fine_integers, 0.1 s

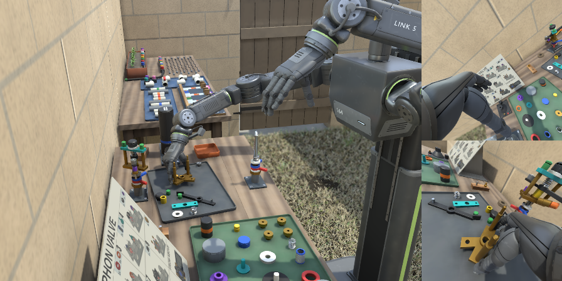R 684 -133 882, -14 25 -96, 84 54 2, 51, tips 13 -5 104, 13 80 105, 6 38 53, -8 34 48, -18 34 44. L 542 340 1269, 0 0 -100, -100 0 0, 81, tips 13 10 103, 18 -89 104, 3 -90 105, -11 -90 102, -24 -88 86. Base. Camera 901 1000 1522, -26 -88 -40, -96 29 -3
68380,-13347,88176,-13877,-25309,-2293,5122,1250,-522,10420,1252,7966,10500,562,3754,5336,-824,3450,4801,-1803,3351,4367,54222,34011,126910,22197,-22203,-28,8060,1264,1033,10330,1774,-8902,10426,333,-8951,10525,-1054,-9012,10209,-2363,-8790,8573,0,0,0

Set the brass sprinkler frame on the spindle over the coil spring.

68338,-13336,88961,-13858,-25298,-2304,3649,1320,1728,10579,1336,5949,10607,565,3758,5330,-830,3461,4772,-1774,3354,4367,54224,34008,126883,22203,-22210,-38,8060,1264,1033,10331,1774,-8902,10426,333,-8951,10525,-1054,-9012,10209,-2363,-8790,8573,3,10,-3
